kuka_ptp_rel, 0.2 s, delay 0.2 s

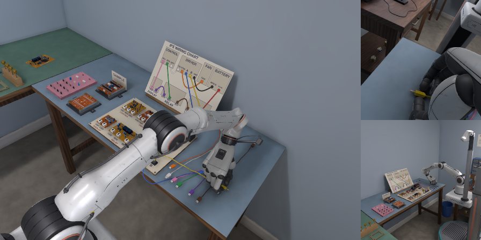R joints 8 63 55 -156 -122 41, 636 -192 817, 0 -26 -97, -100 -1 0, 7, tips 25 47 155, 25 87 156, 9 62 105, -14 57 94, -30 55 85. Torso joints 502. Base. Camera -9 -363 1719, 62 42 -66, 63 -77 11

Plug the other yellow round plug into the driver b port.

PTP_REL {A1 0.00, A2 0.08, A3 -0.08, A4 0.00, A5 -0.01, A6 0.00}
GRIP(0.6)
SET_thumb({thumb_x 0.0, thumb_y 1.0, thumb_z 0.0})
SET_index({index_x 0.5, index_y -2.2, index_z 0.0})
